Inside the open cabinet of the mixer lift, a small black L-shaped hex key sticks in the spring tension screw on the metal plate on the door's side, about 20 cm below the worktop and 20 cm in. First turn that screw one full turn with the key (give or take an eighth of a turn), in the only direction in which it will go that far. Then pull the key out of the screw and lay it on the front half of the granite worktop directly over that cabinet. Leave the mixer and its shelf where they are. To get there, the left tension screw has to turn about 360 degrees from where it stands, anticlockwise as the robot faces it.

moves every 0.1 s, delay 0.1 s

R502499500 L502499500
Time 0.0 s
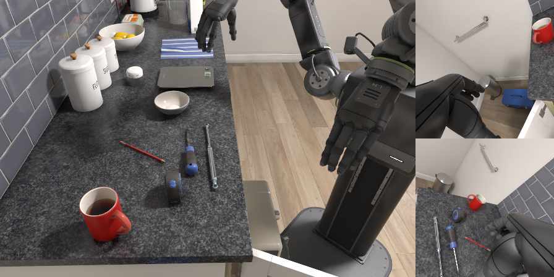C540 R506575435500600500431500427080t513490603i518589604m503590605r489590602l476588586e565560505 L554583344500600500569500573081t513510603i518411604m503410605r489410602l476412586e645545347

Rt506503501i500503499m500501500
Rt531522501i501508497m500508499r500503499
Rt549548489i503521488m500521494r499511496l498504498
Rt543570472i504527481m500528489r497524487l495508494
Rt511576460i504523481m500526486r496526483l492513488
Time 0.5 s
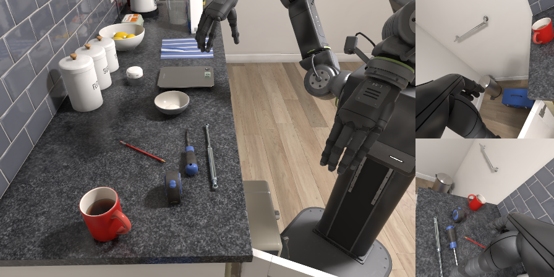C540 R506575435500600500431500427077t542508604i519597601m503598604r489594601l476588585e565560505 L554583344500600500569500573081t513510603i518411604m503410605r489410602l476412586e645545347

Rt489554468i502514486m500519486l492512488
Rt482529484i501503497m500508493r499507493l495507493
Rt490508497i499499501m500501499
Rt495496505i494478517m500481512r500491508l499499501
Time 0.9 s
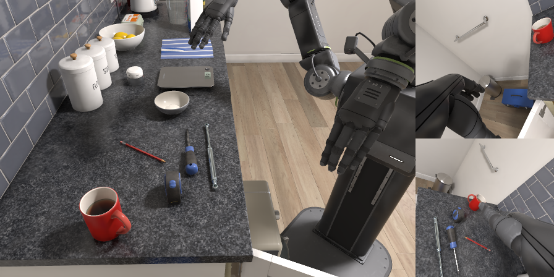C540 R506575435500600500431500427027t554582565i522619584m503626588r486619585l468600576e565560505 L554583344500600500569500573081t513510603i518411604m503410605r489410602l476412586e645545347

Rt492483510i492450524m500437513r502456517l501480511
Rt484471509i494432518m501416483r505424498l509447506
Rt475463500i497446506m502435464r506427465l513437481
Rt477468495m502471465r503458458l510455463
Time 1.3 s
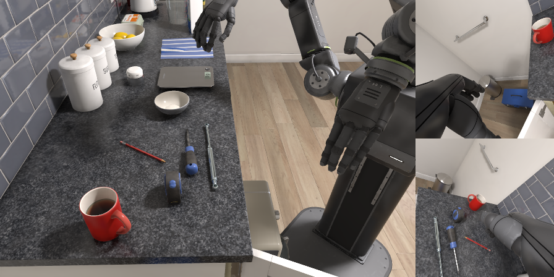C540 R506575435500600500431500427000t542570574i514574608m503566601r489575601l471577588e565560505 L554583344500600500569500573081t513510603i518411604m503410605r489410602l476412586e645545347

Rm501494485r501489472l506484469
Rt491490496i500496499m500498494l503498488
Rm500499495r500500495l501500496
R502501498500499500500t498499498i500497499m500500496
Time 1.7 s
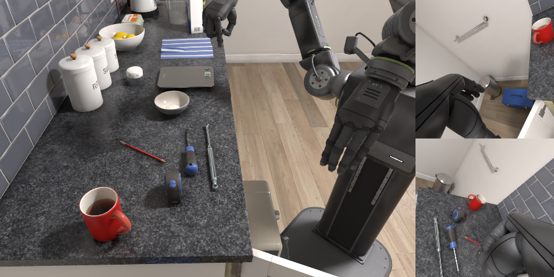C540 R506575435500600500431500427000t520538570i514543606m505537566r491534559l481532553e565560505 L554583344500600500569500573081t513510603i518411604m503410605r489410602l476412586e645545347

R502507491501495499500t499499499
R504518479503489498500i500499500l500500499
R507531466505480496500e465508491 L501500500
R512545454506472494500e450515488
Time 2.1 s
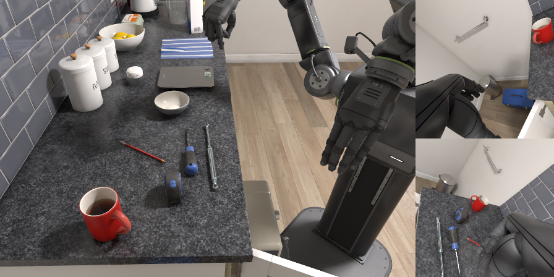C540 R506577432501600501435502424000t518537567i514540605m505537562r491534556l481532551e563561504 L554583345500600500569500573081t513510603i518411604m503410605r489410602l476412586e645545347

R520557448505465491500e438526486
R529566447502459490500e433538484
R538569452497456488500e432553485
R545568461492456488500e437568489
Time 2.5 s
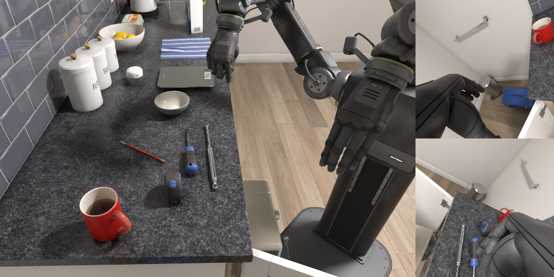C540 R512595416508599510468512406000t518537567i515540604m505537562r491534556l481532550e545567499 L554583344500600500569500573081t513510603i518411604m503410605r489410602l476412586e645545347

R548563473486459487500e447582495
R548556486481464487500e462591503
R544547499477471488500e480595511
R537539509475478491500e499592519 Le499500499
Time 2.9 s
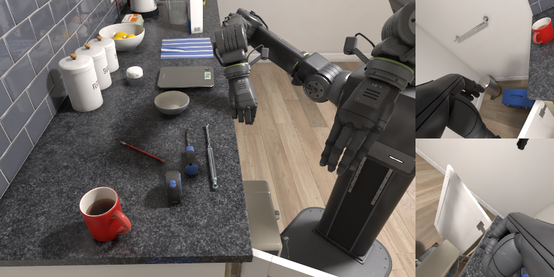C540 R527617405518598505517502402000t518537567i515539604m505537562r491534556l481532550e526591496 L554583344500600500569500573081t513510603i518411604m503410605r489410602l476412586e645545347

R530532516476486494500e516584526
R523527521478493497500e530569529
R518522522482499499500e538554531
R513518522487502501500e539539528
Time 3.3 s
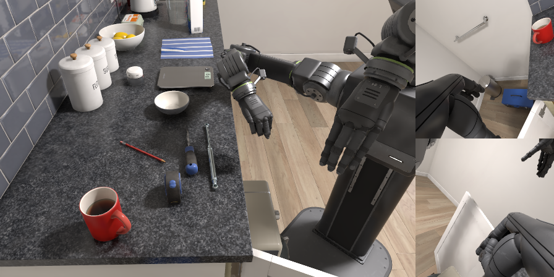C540 R538629408527595482536473411000t518537567i515539604m505537562r491534556l481532550e528620504 L554583345500600500569500573081t513510603i518411604m503410605r489410602l476412586e645545347

R510514520491503502500e536527523
R506510515494503502500e528517517
R504505510e518508511
R502502505499501501500
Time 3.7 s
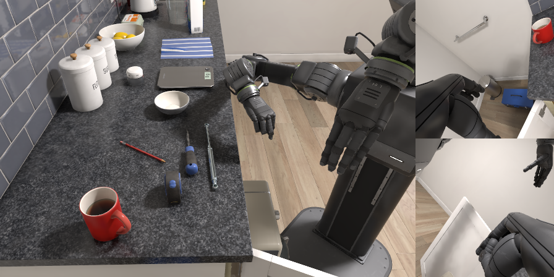C540 R541635415525592469534462414000t518537567i515539604m505537562r491534556l481532550e541632512 L554583345500600500569500573081t513510603i518411604m503410605r489410602l476412586e645545347

hold
hold
R502500500
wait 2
Re499511496
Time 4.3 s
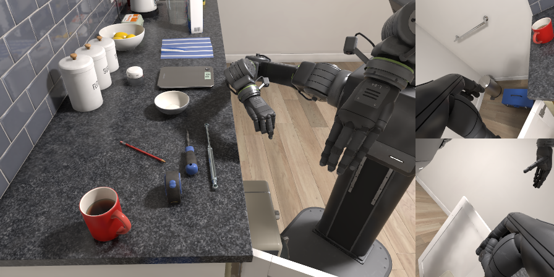C540 R542635416524592468533461414000t518537567i515539604m505537562r491534556l481532550e543632514 L554583344500600500569500573081t513510603i518411604m503410605r489410602l476412586e645545347

Re497521490
Re496530485
Re496533482
Re496535479
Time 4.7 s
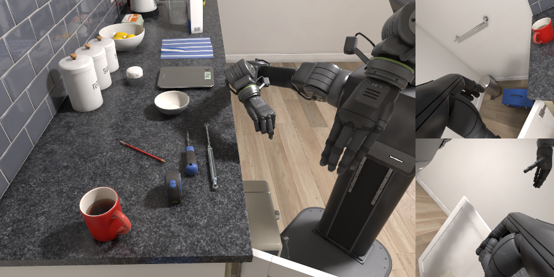C540 R542635416524592468533461414000t518537567i515539604m505537562r491534556l481532550e543638511 L554583344500600500569500573081t513510603i518411604m503410605r489410602l476412586e645545347

Re496536475
Re496533475
hold
hold
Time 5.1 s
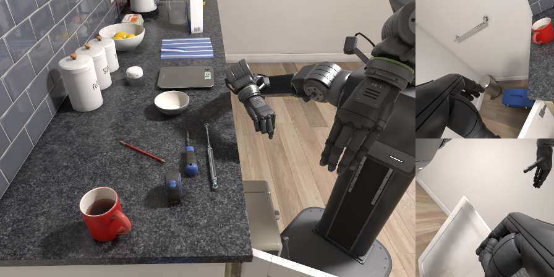C540 R542635416524592468533461414000t518537567i515539604m505537562r491534556l481532550e541650504 L554583345500600500569500573081t513510603i518411604m503410605r489410602l476412586e645545347

hold
hold
R502503494500502497500
R502507486500505493500e500490508
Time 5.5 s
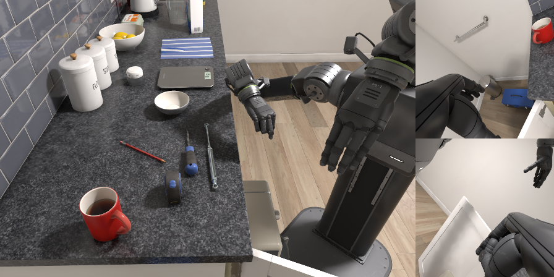C540 R542635416524592468533461414000t518537567i515539604m505537562r491534556l481532550e541652502 L554583345500600500569500573081t513510603i518411604m503410605r489410602l476412586e645545347

R502513478501508489500e499483511
R503517473501511486500e499485509
R504519469500513484500e499492504
R504520468500514483500e497496500
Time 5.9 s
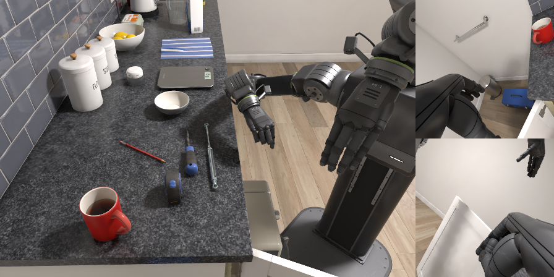C540 R542640408533588466520459411000t518537567i515539604m505537562r491534556l481532550e541648504 L554583345500600500569500573081t513510603i518411604m503410605r489410602l476412586e645545347

R505521468499515483500e497498499
R505521469499515484500e497499499
R505520471499516484500
R505519472499516484500
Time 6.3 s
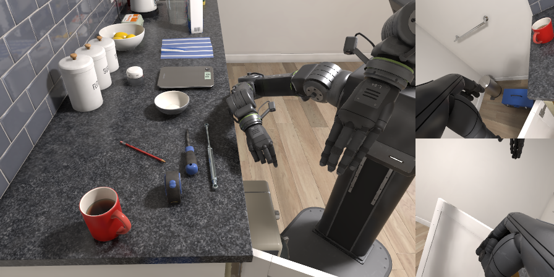C540 R544647397543581460497457410000t518537567i515539604m505537562r491534556l481532550e539647504 L554583344500600500569500573081t513510603i518411604m503410605r489410602l476412586e645545347

R505519473498517484500
R505519474498517485500
R504519475498517485500
R504518476497517485500
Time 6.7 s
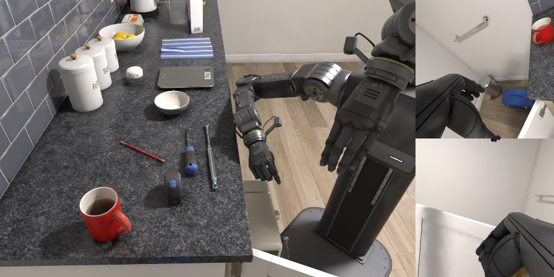C540 R545653388549572451472459413000t518537567i515539604m505537562r491534556l481532550e538647502 L554583344500600500569500573081t513510603i518411604m503410605r489410602l476412586e645545347

R504517477497517485500
R504517478497517485500
R503516479497518486500
R502516480497518486500
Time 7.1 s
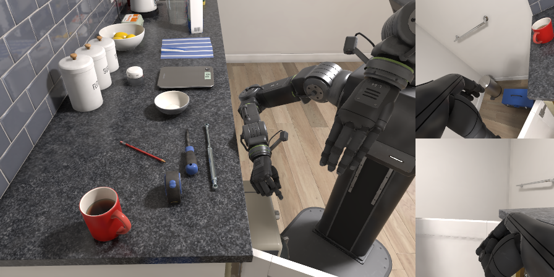C540 R546659380550561439449464422000t518537567i515539604m505537562r491534556l481532550e542657498 L554583345500600500569500573081t513510603i518411604m503410605r489410602l476412586e645545347

R501515482497518486500
R500515483497518486500
R499515484497518487500
R498515485497518487500
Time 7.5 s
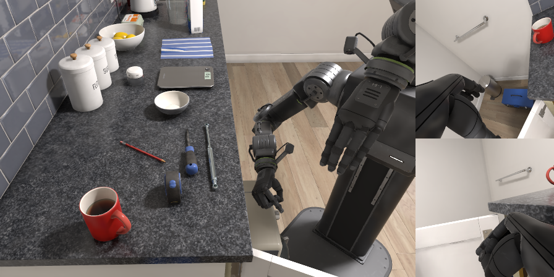C540 R546664373546551427429472436000t518537567i515539604m505537562r491534556l481532550e557673490 L554583344500600500569500573081t513510603i518411604m503410605r489410602l476412586e645545347

R498513487497516488500
R498511489498515490500
R498509492498512492500
R498507494499509494500
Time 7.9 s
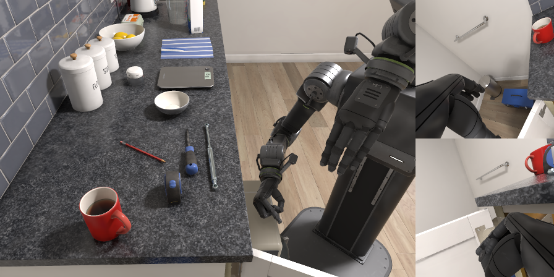C540 R545668368538542418415481451000t518537567i515539604m505537562r491534556l481532550e573683481 L554583344500600500569500573081t513510603i518411604m503410605r489410602l476412586e645545347

R499504496499506496500
hold
hold
hold
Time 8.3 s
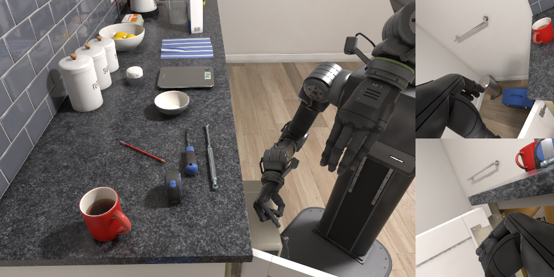C540 R544670367534540415411484457000t518537567i515539604m505537562r491534556l481532550e581685477 L554583344500600500569500573081t513510603i518411604m503410605r489410602l476412586e645545347

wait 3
R501499501
hold
hold
R501501500 L501501500
R501507500e499509500 L501508500e500509500
R501517500e499518500 L501517500e500518500
R501526501e499525501 L501526501e500525500
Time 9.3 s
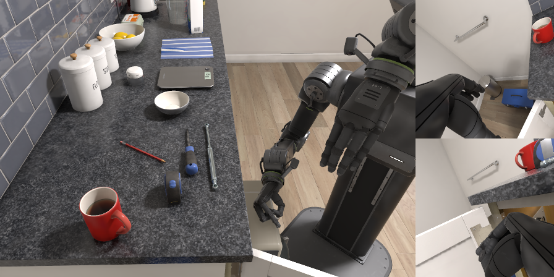C540 R544671367534540415411484458000t518537567i515539604m505537562r491534556l481532550e581686477 L554584344500600500569500573081t513510603i518411604m503410605r489410602l476412586e645545347

R501531501e500526502 L501531501e500528499
R501531501e500526502 L502531501e500528499
R501528500e500527500 L502528500e500527499
R501525500e500527499 L502525500e500527500
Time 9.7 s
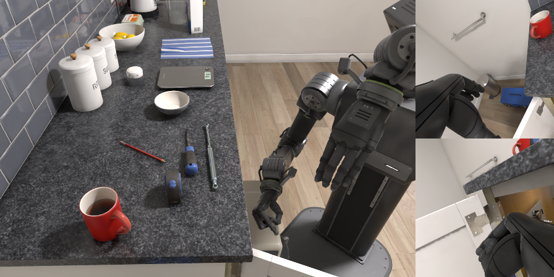C540 R544680367534540415411484457000t518537567i515539604m505537562r491534556l481532550e581694477 L554594344500600500569500573081t513510603i518411604m503410605r489410602l476412586e645554347

R501519500e499527497 L501519500e500526501
R501511500e499519497 L501511501
hold
hold
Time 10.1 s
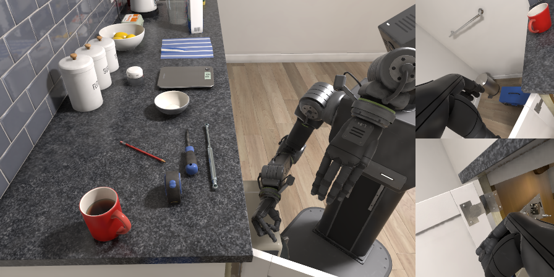C540 R544688367534540415411485457000t518537567i515539604m505537562r491534556l481532550e581703477 L554601344500600500569500573081t513510603i518411604m503410605r489410602l476412586e645563347

hold
hold
R493502504504502500500
R484504508508504500500
R473509512513506500500
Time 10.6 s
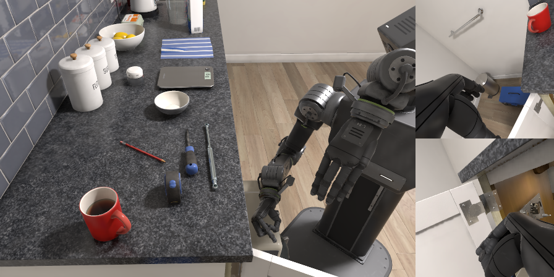C540 R544688367533541415411485458000t518537567i515539604m505537562r491534556l481532550e581704476 L554601344500600500569500573081t513510603i518411604m503410605r489410602l476412586e645563347

R465516514516506500500
R459523514517505499500
R456527512516504499500
R455531509513502499500
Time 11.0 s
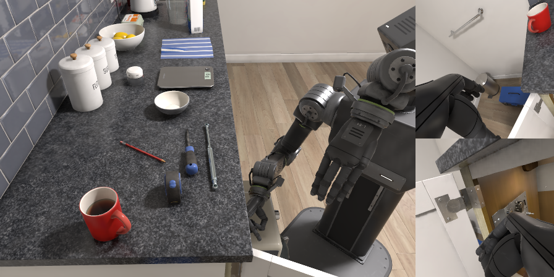C540 R533693371529554421408492461000t518537567i515539604m505537562r491534556l481532550e574703476 L554601344500600500569500573081t513510603i518411604m503410605r489410602l476412586e645563347

R454532506511501498500
R453532503509500497500
R451529499508499495500
R449526496506499493500
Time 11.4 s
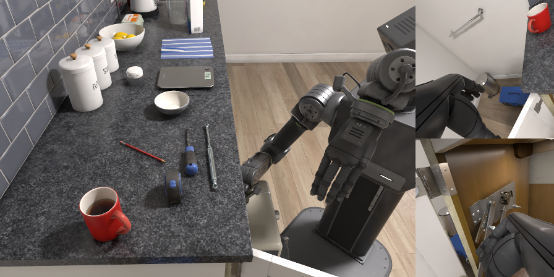C540 R517704374529564429408500462000t518537567i515539604m505537562r491534556l481532550e563701475 L554601345500600500569500573081t513510603i518411604m503410605r489410602l476412586e645563347

R447522493505500492500
R446517490504501491500
R446512488503502490500
R445505487500503490500
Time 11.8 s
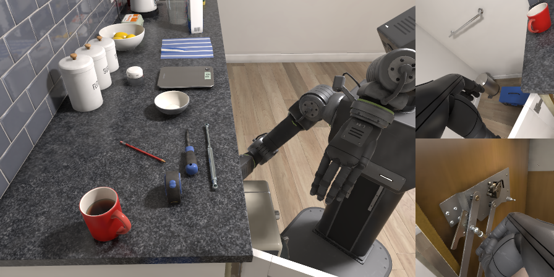C540 R499713372536565433409511461000t518537567i515539604m505537562r491534556l481532550e550697469 L554601345500600500569500573081t513510603i518411604m503410605r489410602l476412586e645563347

R446500486497504490500
R449494486493504491500
R454491487490505492500
R463489489489504495500
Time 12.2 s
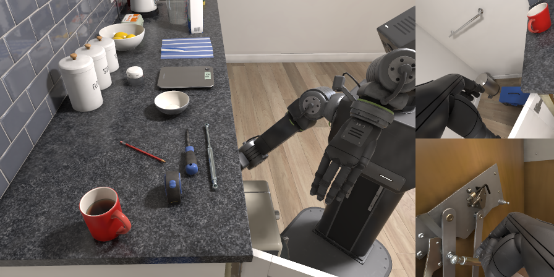C540 R481714367542558431410522463000t518537567i515539604m505537562r491534556l481532550e538692458 L554601345500600500569500573081t513510603i518411604m503410605r489410602l476412586e645563347

R473490492490504497500
R485493495
hold
R499497499499501500500
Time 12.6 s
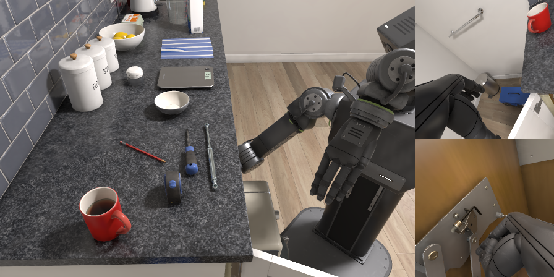C540 R470711364542548423409523464000t518537567i515539604m505537562r491534556l481532550e534688450 L554601345500600500569500573081t513510603i518411604m503410605r489410602l476412586e645563347

hold
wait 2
Rt500500502i500503501
R501499500t499498515i498515503
Rt497484532i497533503
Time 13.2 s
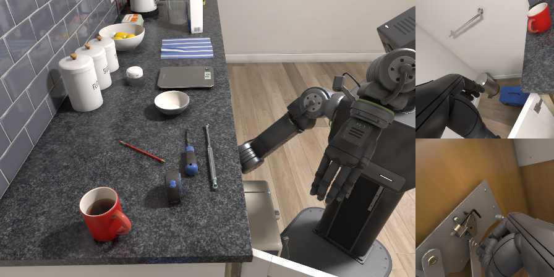C540 R469710363542547422409522465000t518537569i514541605m505537562r491534556l481532550e534688450 L554601345500600500569500573081t513510603i518411604m503410605r489410602l476412586e645563347

Rt496465534i498542500
Rt496456521i500533498l501501500
Rt498466506
R501499500t499483499i500511497
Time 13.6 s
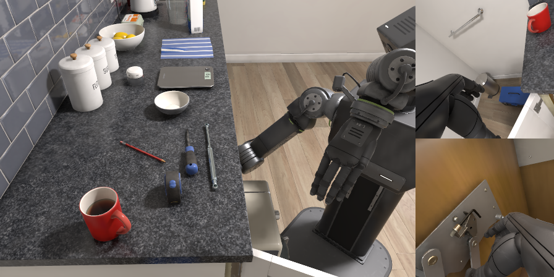C540 R469710363542547422409522465045t513501605i513580606m505537562r491534556l482533550e534688450 L554601345500600500569500573081t513510603i518411604m503410605r489410602l476412586e645563347

hold
Rt500497499
Rt500498500i500502499
hold
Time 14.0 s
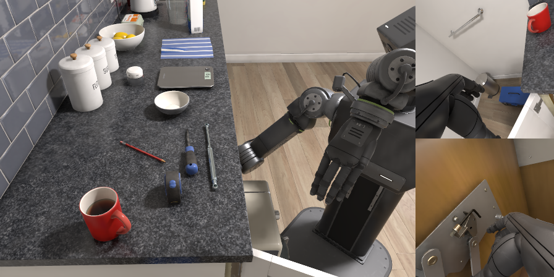C540 R469711363542547422409522465059t513490603i512589604m505537562r492534556l482533550e534688449 L554601345500600500569500573081t513510603i518411604m503410605r489410602l476412586e645563347

hold
R499499500495499499500t500509500i500496502
R497499499490497498500i500490499
R495500499486496497500t500508498i500490498
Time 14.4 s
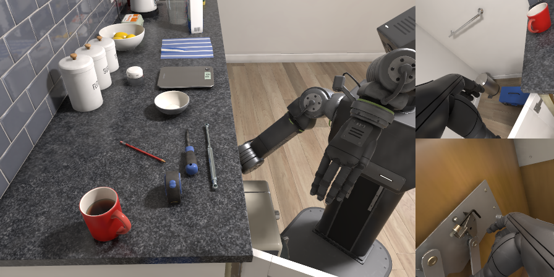C540 R469710363543545421410522464055t513494604i513587604m505537562r492534556l482533550e534688449 L554601345500600500569500573081t513510603i518411604m503410605r489410602l476412586e645563347

R494500499485496496500t500506495i500493495
R494500499485496496500t500506499i500497501
R495500499485496496500t501514499i501488500m500500498r500500498l500500498
R495500499484496496500t498500499i500500498m500499500r500501500l500499500
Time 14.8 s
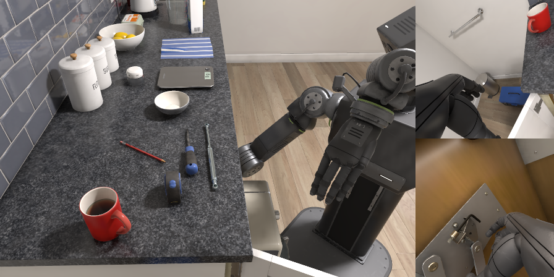C540 R467710363548528417413519455041t513503601i512577603m505537562r492534556l482533550e533687444 L554601345500600500569500573081t513510603i518411604m503410605r489410602l476412586e645563347

R495500498485496496500i500502496m500500501r500500501
R494498492489498497500t499494497m500500501r500500501l500500501
R494495486t501497499
R495492483
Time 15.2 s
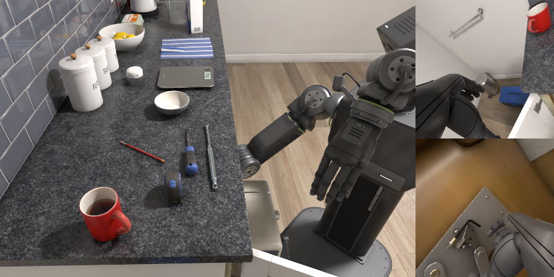C540 R465710361553513416415516449041t512503599i513576600m505536563r492534556l482532550e528680436 L554601345500600500569500573081t513510603i518411604m503410605r489410602l476412586e645563347

R498489485t500499500
R501487489t500500499
R504485493
R506487496
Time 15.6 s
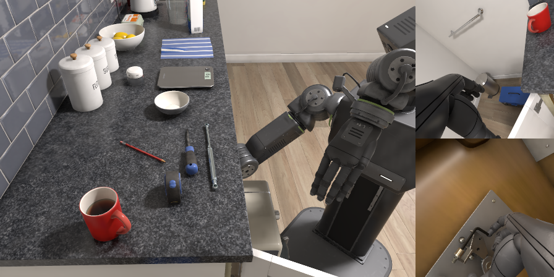C540 R464707356553512416415515449042t512502599i513577599m505537562r492534556l482533550e525675432 L554601344500600500569500573081t513510603i518411604m503410605r489410602l476412586e645563347

R507490499
R506494500
Rt500500501
hold
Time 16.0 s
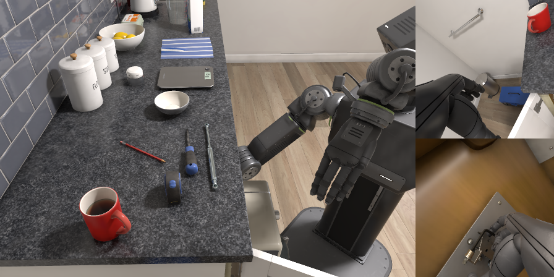C540 R465704356552513416415516449041t513502598i513577599m505537562r492534556l482533550e528680434 L554601345500600500569500573081t513510603i518411604m503410605r489410602l476412586e645563347

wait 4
R502498500
hold
hold
hold
R503500500
R504501500
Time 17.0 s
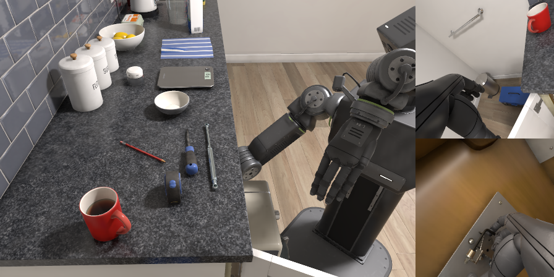C540 R465704356553512416415516449041t513502599i513577599m505537562r492534556l482533550e529680434 L554601345500600500569500573081t513510603i518411604m503410605r489410602l476412586e645563347

R504502501
hold
R503501502i500498501
R502500503
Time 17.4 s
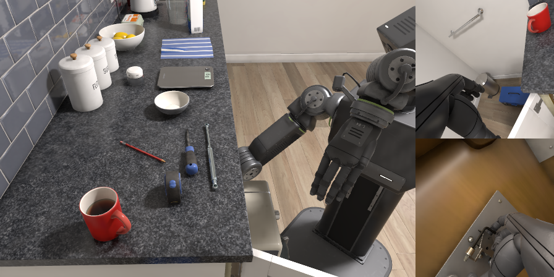C540 R466705356552512416415515449042t513502599i513578599m505537562r492534556l482533550e529681435 L554601345500600500569500573081t513510603i518411604m503410605r489410602l476412586e645563347

R502499503i500497501
R501498504i500496500
R501497504
R501497505i500495500
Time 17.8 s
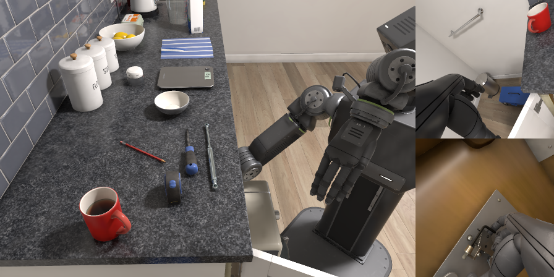C540 R466705357553512416415516449042t513502599i513579600m505537562r492534556l482533550e530682435 L554601344500600500569500573081t513510603i518411604m503410605r489410602l476412586e645563347

R501497505500500501500i500494500
R500497505
R500496506i500492500
hold
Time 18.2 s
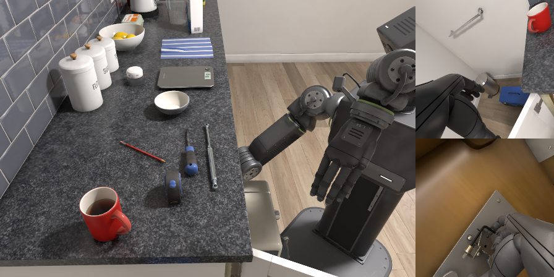C540 R466705357553513416416515449043t513502599i513580600m505537562r492534556l482533550e530682436 L554601344500600500569500573081t513510603i518411604m503410605r489410602l476412586e645563347

Ri500491500 L502499500
R501497504i500491499
Ri501490499
hold
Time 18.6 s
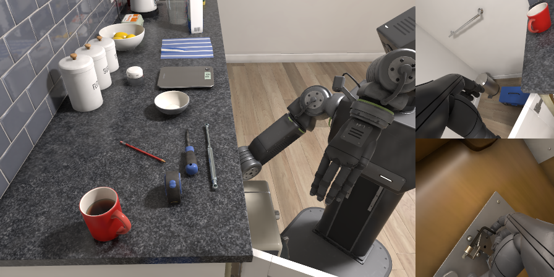C540 R466704358553513416416515449042t513502599i512579599m505537562r492534556l482533550e530682436 L554601344500600500569500573081t513510603i518411604m503410605r489410602l476412586e645563347

hold
Ri501491500
Ri501490500
hold
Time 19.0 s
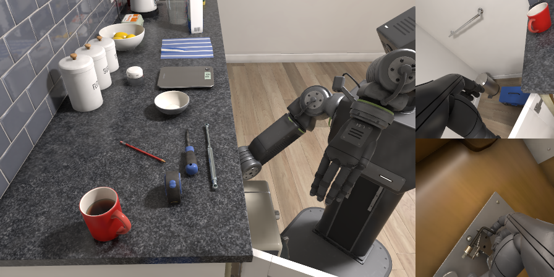C540 R466704359553513416416515449042t513502599i512578599m505537562r492534556l482533550e530682437 L554601344500600500569500573081t513510603i518411604m503410605r489410602l476412586e646563347

hold
R501497503
R501496504i501490500
R501496505i502489500
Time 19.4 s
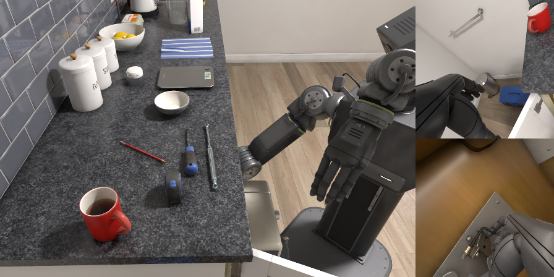C540 R466704359553513416416515449042t513502599i512578599m505537562r492534556l482533550e530682437 L554601344500600500569500573081t513510603i518411604m503410605r489410602l476412586e646563347

R501495505
R501495505
R501494505
R501494505i502491501
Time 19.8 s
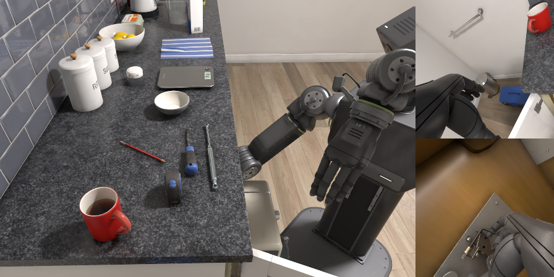C540 R466704360553513416416516449041t513502599i512576599m505537562r492534556l482533550e530682437 L554601344500600500569500573081t513510603i518411604m503410605r489410602l476412586e646563347

R501494505
R501494504i502492501
R502493504i502492500
R502493504i502493500
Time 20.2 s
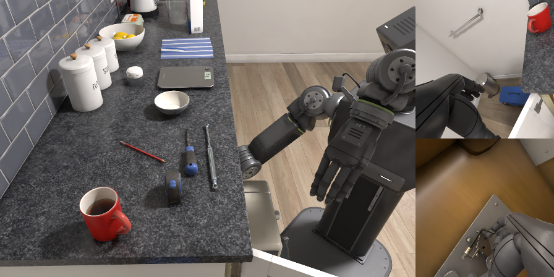C540 R465703361553513416416516449041t513503599i512575600m505537562r492534556l482533550e530683438 L554601344500600500569500573081t513510603i518411604m503410605r489410602l476412586e646563347

R502493504
hold
hold
hold
